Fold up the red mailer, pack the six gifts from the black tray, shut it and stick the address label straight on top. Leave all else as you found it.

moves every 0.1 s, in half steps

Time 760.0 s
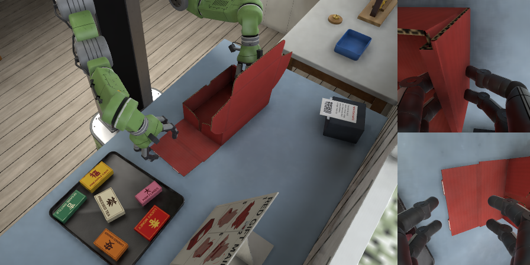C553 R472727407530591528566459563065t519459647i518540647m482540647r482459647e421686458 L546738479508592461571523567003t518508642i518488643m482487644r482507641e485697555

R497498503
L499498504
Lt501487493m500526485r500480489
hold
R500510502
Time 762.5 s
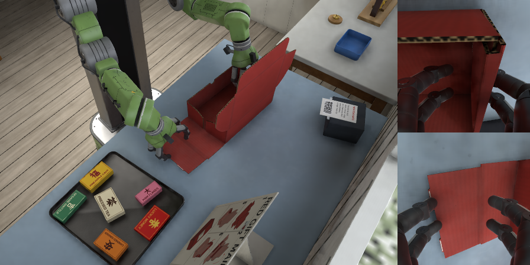C553 R480739415528592527566461564066t518459647i518540647m482540647r482460646e423692464 L545737478525594475572499569037t519530647i518477645m482477646r482532647e484696553

Rt500524496 Lt500501500
Lt500498499i500500501m500501500r500497499
Lt500489498i500510498m500511498r500486498
Rt500516497 Lt500478495i500523492m500523492r500471493
Rt501515497 Lt500468490i500533484m500532485r500458485
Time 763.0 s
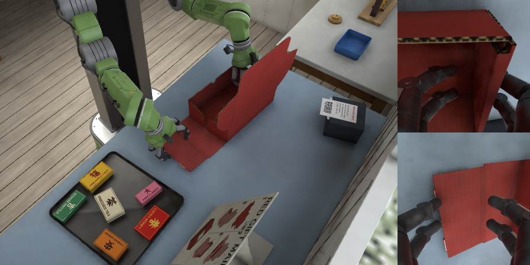C553 R480739415528592527566461564063t518462646i518540647m482540647r482459647e423692464 L546737478525594475572499569023t518530646i518490642m482491642r482531646e484696553

Rt501514498 Lt500470490m500525487r500459485
Lt500480493i500509497m500509497r500472490
Rt500521497 Lt500490498i500496505m500495505r500484496
Rt500513499i500498500m500498500r500502500 L489500495t500495499i500499502m500498502r500492499
Rt500509499i500492499m500492499r500508499 L489494495t500500499i500501498m500501498r500499500
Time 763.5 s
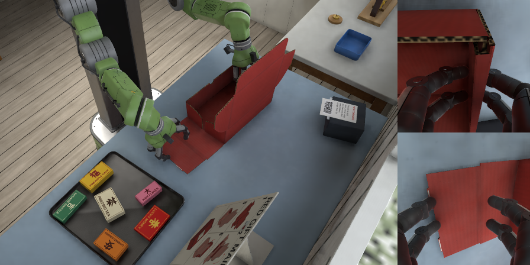C553 R480739415528592527566461564068t519456647i518539647m482540647r482457647e423692464 L546737478525594475572499569008t518523645i518499639m482500639r482525645e484696553

Rt500508499i500491499m500490499r500510499 L489494495t500500499i500501497m500502497r500500499
Ri500493499m500493499 Lt500499499i500499498m500500498r500499499
L494500499t500498499i500497500m500498500r500497499
Rt499505500i500509501m500509501r500494501 Lt500498499m500497501r500497499
Rt499507500 Lt500503500i500484506m500483506r500502500
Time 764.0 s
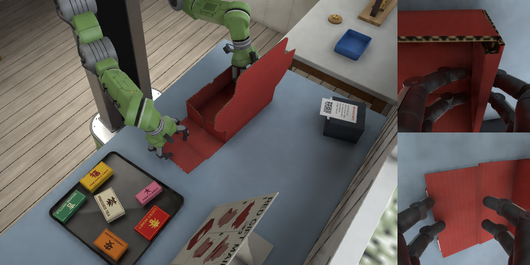C553 R480739416529592528566460563066t518454646i518536647m482536646r482463646e423692464 L545736477524594475573500569016t518529646i518497637m482499637r482531646e484696552

Rt499508500 Lt500504500i500477508m500476508r500504500
Rt500509500 Lt500505500i500478507m500477507r500504500
Rt500508500 Lt500503501i500485505m500484505r500502501
Rt500508500 Li500497502m500497502
Lt500493500i500509499m500509499r500489499
